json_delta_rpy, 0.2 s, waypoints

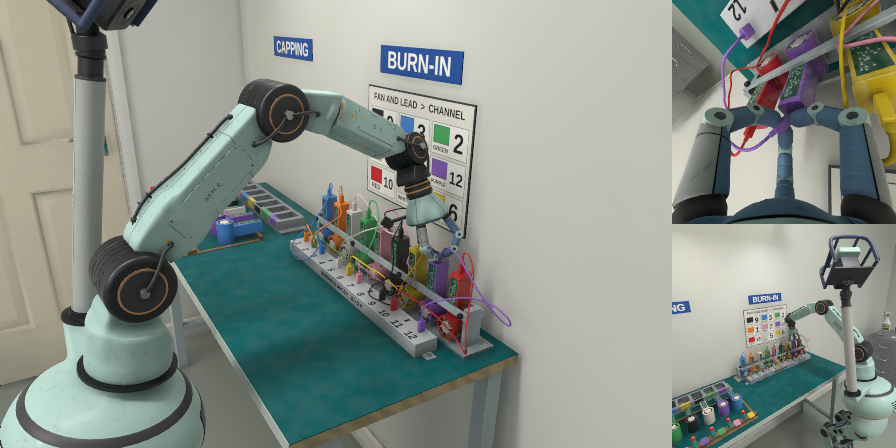R 604 -30 170, 16 -37 -91, 89 46 -3, 12, tips 0 -13 133, 13 9 132, -10 8 133. Base. Camera -126 -873 683, 45 82 -37, 88 -48 -1

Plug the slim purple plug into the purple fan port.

{"arm": {"position": {"x": 0.6, "y": 1.1, "z": -1.7}, "rotation": {"roll": 1.3, "pitch": 1.2, "yaw": 0.5}, "grip": 0.00, "thumb": {"thumb_x": 0.0, "thumb_y": 5.1, "thumb_z": -3.2}, "index": {"index_x": -4.2, "index_y": -3.5, "index_z": -2.9}, "middle": {"middle_x": 7.0, "middle_y": -5.9, "middle_z": -4.8}}, "base": {"forward": -0.2, "left": -0.1, "turn_left": 0.0}}
